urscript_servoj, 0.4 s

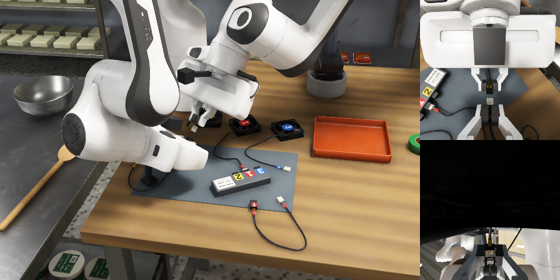R joints -21 26 11 143 22 68 10, 331 -328 45, -67 53 -51, -62 -78 0, 12. L joints 57 42 15 102 -96 27 113, 297 -301 85, 51 -41 -75, -62 -78 0, 4. Camera 1152 -169 614, -82 -11 -56, -10 99 -4
servoj([-0.3667, 0.4537, 0.1904, 2.4876, 0.3855, 1.1869, 0.1820]) # right
rq_move(216) # right
servoj([0.9884, 0.7289, 0.2608, 1.7856, -1.6761, 0.4629, 1.9728]) # left
rq_move(244) # left

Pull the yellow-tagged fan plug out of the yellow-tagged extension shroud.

servoj([-0.3665, 0.4530, 0.1906, 2.4883, 0.3858, 1.1860, 0.1826]) # right
rq_move(254) # right
servoj([0.9874, 0.7156, 0.2646, 1.8003, -1.6661, 0.4664, 1.9676]) # left
rq_move(255) # left
